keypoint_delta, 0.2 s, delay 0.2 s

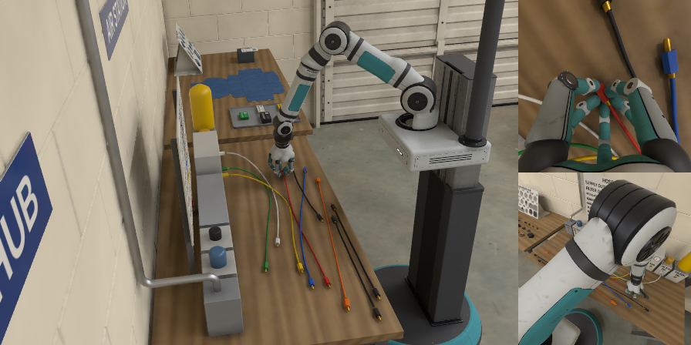R 39 1101 1959, -4 97 24, 18 24 -95, 25, tips 0 -26 144, 13 -5 142, 10 14 143, -11 15 143, -14 -5 142. Base. Camera 1118, -3 49 87, 100 5 0

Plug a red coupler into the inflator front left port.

R506504470493478534486480575t500504499i499501500m497496499r503497499l502501500 B500500500
